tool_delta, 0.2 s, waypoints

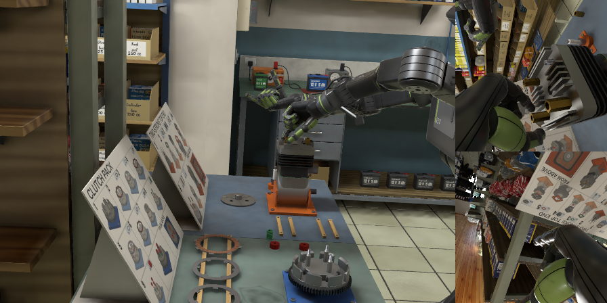R 124 278 1829, -71 -70 7, -67 64 -38, 72, tips 15 -12 123, 15 105 124, 6 44 75, -10 40 66, -22 39 60. L 194 389 1563, -64 75 -18, 28 0 -96, 15, tips 15 -26 124, 15 -68 125, 6 -43 74, -10 -40 66, -21 -39 60. Base. Camera 611, 1 27 96, 100 -5 0

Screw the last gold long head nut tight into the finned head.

R515520493489535525499t501500500i500500500m500500500r500500500l500500500 L500500500500500500501t500500500i500500500m500500500r500500500l500500499 B500500500
